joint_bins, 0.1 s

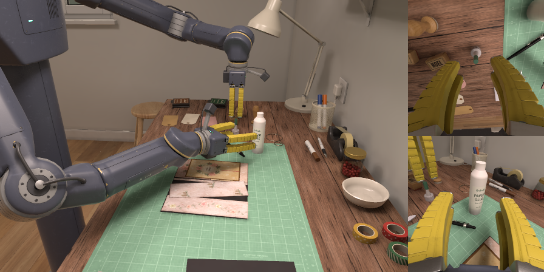R joints 27 23 -60 92 -28 -15 -109, 629 42 81, 73 67 -14, 67 -74 0, 76. L joints 61 36 -74 91 -148 108 16, 608 219 88, 0 0 -100, -3 -100 0, 51. Camera 593 -804 476, -9 90 -43, 100 9 -1

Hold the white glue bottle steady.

131 123 128 120 127 131 128 164 123 127 129 123 128 122 128 111
